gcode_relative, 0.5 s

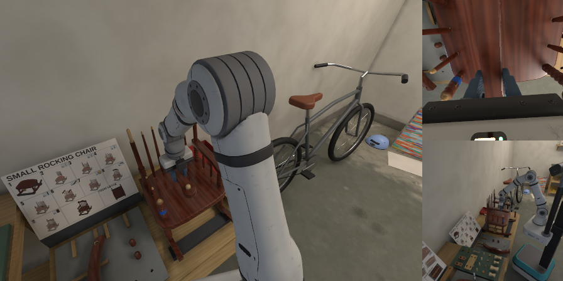R 500 158 328, 0 0 -100, 40 -92 0, 34. Base. Camera 7 133 907, 75 -16 -64, -20 -98 0

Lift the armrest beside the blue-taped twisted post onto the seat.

G91 G1 X4.7 Y-9.4 Z-87.7 A0.0 B0.0 C0.0 S0.3
